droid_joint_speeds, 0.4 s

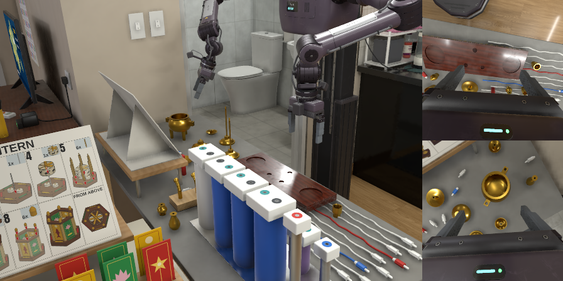R joints 78 68 -110 117 -55 -42 -19, 431 -323 217, 37 -21 -91, -50 -87 0, 110. L joints 67 66 -91 105 -70 -14 127, 406 311 205, 0 0 -100, 0 100 0, 110. Torso joints 901. Base. Camera 1335 1191 733, -49 -78 -39, -83 56 -5

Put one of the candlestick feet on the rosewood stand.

[0.02, 0.00, 0.00, 0.01, -0.03, 0.01, 0.02, 0.00, 0.03, 0.00, -0.01, 0.01, -0.01, 0.01, 0.01, 0.00, -0.037, 0.000, 0.000, 0.000]
